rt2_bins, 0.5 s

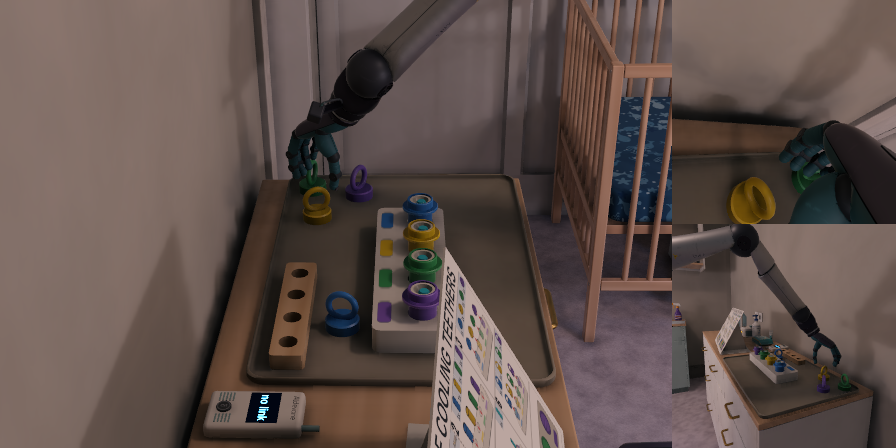R 728 -162 86, 0 0 -100, 76 -65 0, 65, tips 15 7 124, 21 87 126, 4 87 125, -12 87 122, -27 89 109. Base. Camera 665 1368 839, 2 -87 -48, -100 0 -4

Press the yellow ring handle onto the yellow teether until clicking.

0 129 129 93 128 128 128 83 128 128 128 128 128 128 128 128 128 128 128 128 128 128 128 128 128 128
